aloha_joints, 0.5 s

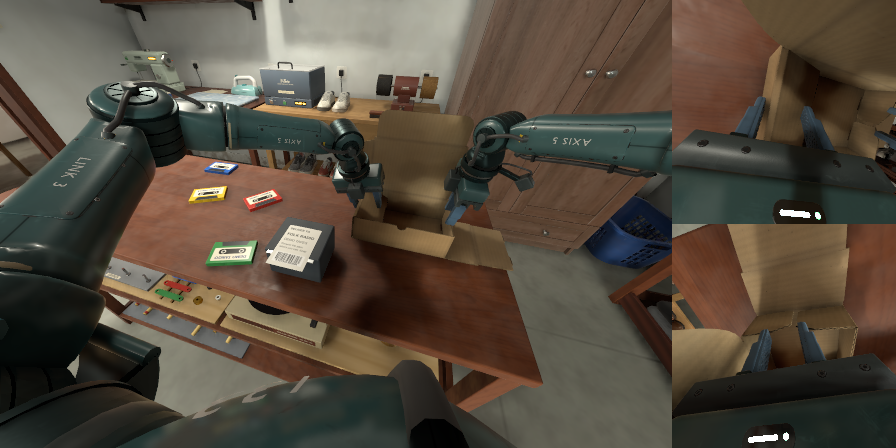R joints 110 17 -122 68 -66 66 -49, 602 -117 73, 17 5 -98, -99 -2 -17, 38. L joints 104 27 -112 84 -86 54 -121, 595 89 65, 36 -22 -91, -1 -97 24, 51. Torso joints 258. Base. Head 17 41. Camera 107 25 414, 72 22 -66, 29 -96 0
[1.819, 0.477, -1.951, 1.459, -1.496, 0.935, -2.120, 0.46, 1.917, 0.305, -2.132, 1.178, -1.154, 1.150, -0.862, 0.35, 0.258, 0.000, 0.000, 0.000, 0.299, 0.721]

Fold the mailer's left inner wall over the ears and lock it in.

[1.870, 0.362, -2.161, 1.597, -2.001, 0.938, -1.689, 0.27, 1.899, 0.301, -2.139, 1.175, -1.156, 1.141, -0.862, 0.35, 0.257, 0.000, 0.000, 0.000, 0.299, 0.720]
